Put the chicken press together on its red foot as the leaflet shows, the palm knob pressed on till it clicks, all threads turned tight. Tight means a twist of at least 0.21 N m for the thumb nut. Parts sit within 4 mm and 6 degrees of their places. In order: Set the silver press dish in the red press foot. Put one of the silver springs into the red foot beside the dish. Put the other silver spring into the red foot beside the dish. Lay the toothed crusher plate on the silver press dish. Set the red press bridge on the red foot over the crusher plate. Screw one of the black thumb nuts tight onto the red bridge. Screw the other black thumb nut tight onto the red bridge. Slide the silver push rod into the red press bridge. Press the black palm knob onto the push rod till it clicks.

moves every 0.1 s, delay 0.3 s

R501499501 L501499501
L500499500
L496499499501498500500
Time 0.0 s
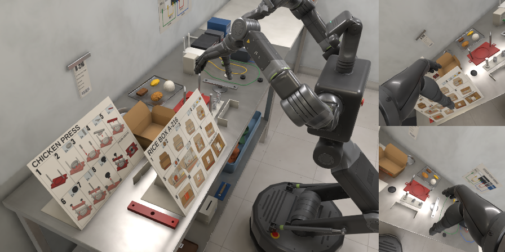C541 R566665584500600500413500548096t515488623i521606624m504606625r487607622l472604602e633646630 L527665512500600500587500452096t515512623i521394624m504394625r487393622l472396602e584645436

L488499495503495499500e502498501
L478499491505490498500e503495502
L469498485507486498500e505493503
R502499500 L460497478509482499500e505493503
L453496467510479500500e507492503
L447493455511476502500e508491503
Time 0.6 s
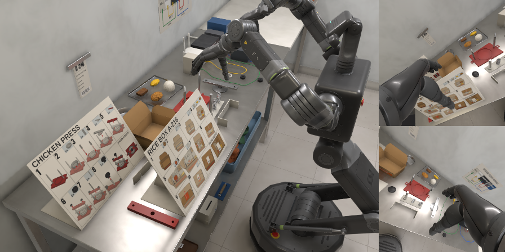C541 R565665584500600500413500548096t515488623i521606624m504606625r487607622l472604602e633646630 L523665510501600503590500457096t515512623i521394624m504394625r487393622l472396602e584645437

L446490443511473505500e509490503
L447485431510471508500e510490503
L451480420509469511500e511489504
L458474412507469513500e512489504
L468469408506470514500e512490503
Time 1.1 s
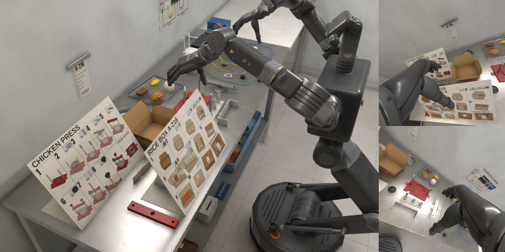C541 R565665584500600500413500548096t515488623i521606624m504606625r487607622l472604602e633646630 L500663494497598520599505491096t515512623i521394624m504394625r487393622l472396602e587641439

L479465407504472515500e512491503
L489464413502475515500e511492502
L497465422500479515500e510493502
L502468436499483513500e509494502
L505475452499487510500e506495502
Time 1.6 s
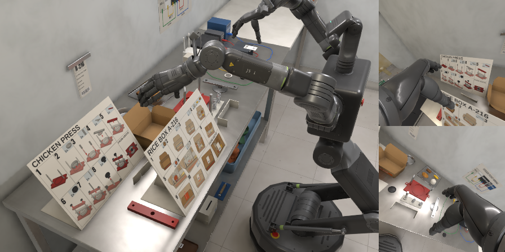C541 R566665584500600500413500548096t515488623i521606624m504606625r487607622l472604602e633646630 L480651453468592524590522539096t515512623i521394624m504394625r487393622l472396602e592636440

L505482470499491506500
L503491487
L501496497
hold
hold
